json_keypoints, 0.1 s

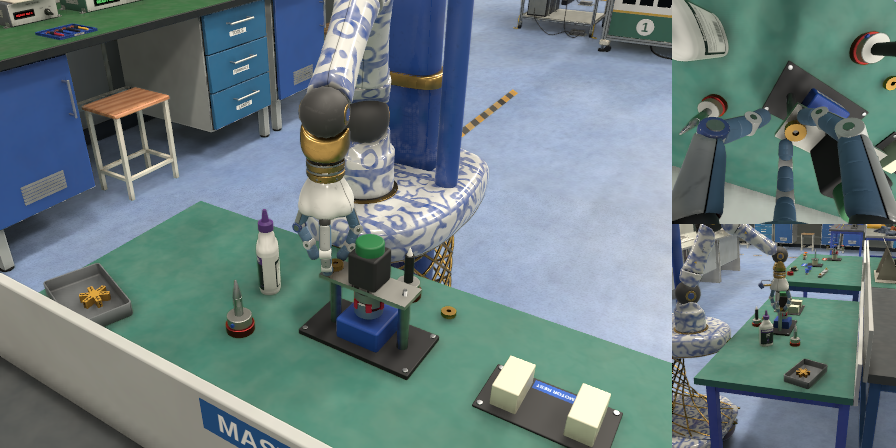R 446 163 134, 0 0 -100, 0 100 0, 38, tips 0 -26 146, 22 13 147, -24 16 148. Base. Camera 1182 668 715, -72 -48 -50, -55 84 -1
{"arm": {"points": [445.8, 163.4, 253.7, 445.8, 134.2, 133.8, 445.9, 191.8, 133.6], "thumb": [0.0, -25.6, 146.4], "index": [22.2, 12.8, 146.8], "middle": [-24.1, 16.5, 147.7]}, "base": [0.0, 0.0, 0.000]}

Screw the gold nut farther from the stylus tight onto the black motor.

{"arm": {"points": [460.5, 178.9, 253.5, 460.4, 151.2, 133.7, 460.6, 205.4, 133.4], "thumb": [0.0, -25.2, 146.0], "index": [22.4, 12.8, 146.8], "middle": [-20.9, 11.8, 146.2]}, "base": [0.0, -0.2, -0.001]}
